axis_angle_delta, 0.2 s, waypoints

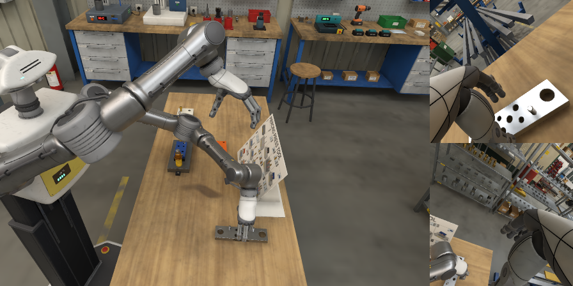R 659 129 573, 0 0 -100, 100 0 0, 104, tips 9 -10 133, 25 112 135, 7 113 135, -11 113 131. L 731 132 48, 1 0 -100, -23 97 0, 66, tips 12 -10 134, 26 -92 135, 7 -92 135, -11 -43 71. Base. Camera 786 -555 1031, -20 75 -63, 96 28 3

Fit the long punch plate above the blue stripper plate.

right position: 0.0 0.0 0.0; rotation: 0.61 -0.71 0.35 0.1; thumb: 0.0 0.0 0.0
left position: 0.1 0.0 -3.0; rotation: 0.42 0.75 0.51 0.1; gripper: 6.6; thumb: 0.0 0.0 0.0; index: 0.0 0.0 0.0; middle: 0.0 0.0 0.0; ring: 0.0 0.0 0.0
base: 0.1 0.0 -0.1
